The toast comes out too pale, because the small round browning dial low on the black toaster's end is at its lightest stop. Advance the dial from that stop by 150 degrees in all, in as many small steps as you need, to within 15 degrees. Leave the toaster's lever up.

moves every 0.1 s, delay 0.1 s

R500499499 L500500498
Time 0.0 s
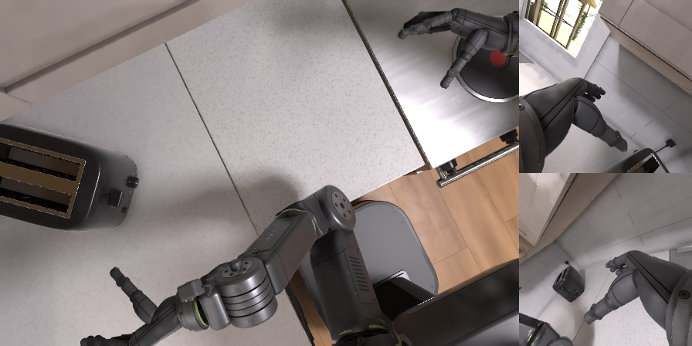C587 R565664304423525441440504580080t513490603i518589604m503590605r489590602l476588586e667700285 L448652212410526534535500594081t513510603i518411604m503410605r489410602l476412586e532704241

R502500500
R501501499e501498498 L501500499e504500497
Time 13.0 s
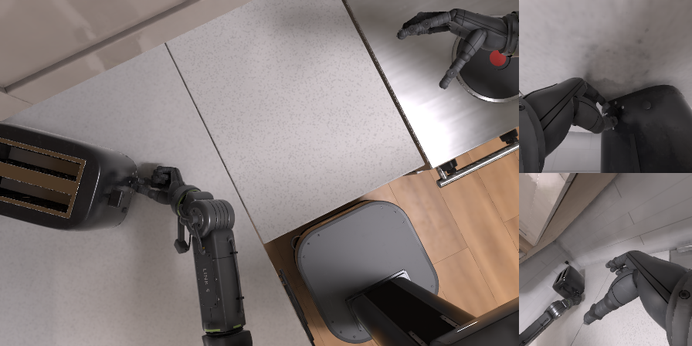C587 R565664304423525441440504580080t513490603i518589604m503590605r489590602l476588586e672678271 L440726257405505529488404475008t514475604i513446606m505462553r492465548l482465543e493684170

L500497497463520510500
L499497497463519508500
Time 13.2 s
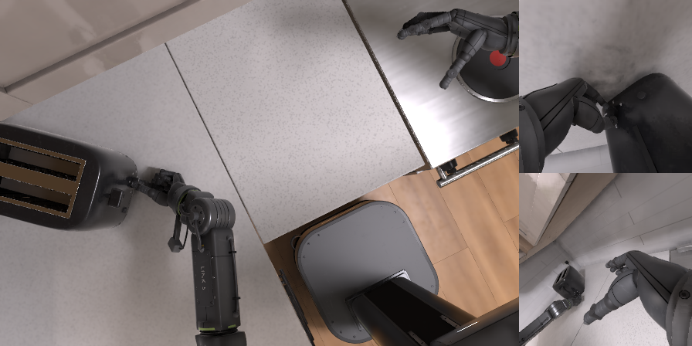C587 R565664304423525441440504580080t513490603i518589604m503590605r489590602l476588586e672678271 L440726257408505540493400498009t514475604i512446606m505462552r492465547l482465542e490681171

L499496497462519507500
L499496498462519505500
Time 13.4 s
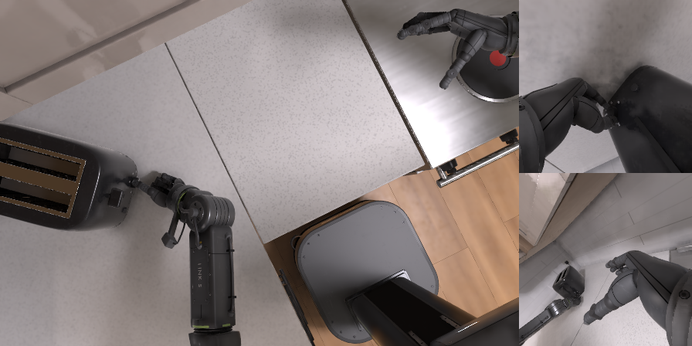C587 R565664304423525441440504580080t513490603i518589604m503590605r489590602l476588586e672678271 L440726257413511548499402521009t514475604i512446606m505462552r492465547l482465542e488679173

L499495499462519503500
L499495499464517501500
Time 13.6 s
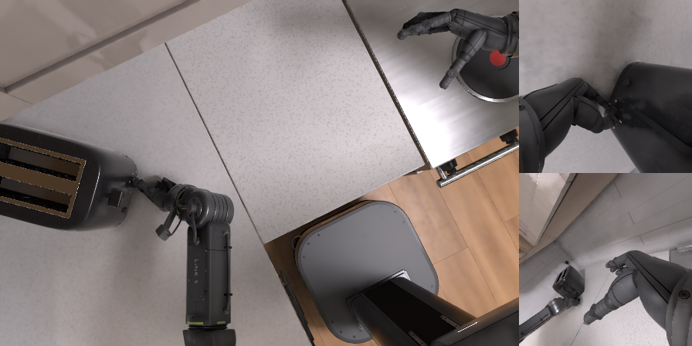C587 R565664304423525441440504580080t513490603i518589604m503590605r489590602l476588586e672678271 L440726257418520554506410542009t514475604i512446606m505462552r492465547l482465542e486676175

L499495499467515499500
L500495501474512499500e493489518
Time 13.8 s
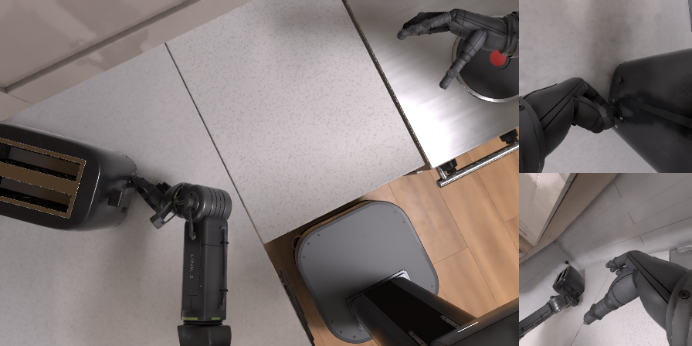C587 R565664304423525441440504580080t513490603i518589604m503590605r489590602l476588586e672678271 L440725256424531557512421560009t513475604i512446606m505462552r492465547l482465542e484674178

L500496501481508499500e489483517
Le491485512
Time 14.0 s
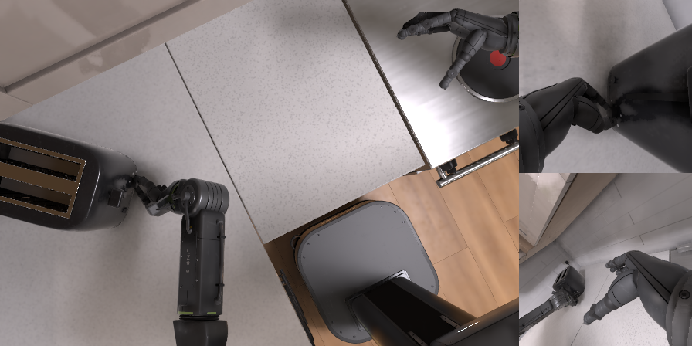C587 R565664304423525441440504580080t513490603i518589604m503590605r489590602l476588586e672678271 L440725256428541556516431571009t513475604i512446606m505462552r492465547l482465542e483672180

hold
L501498500
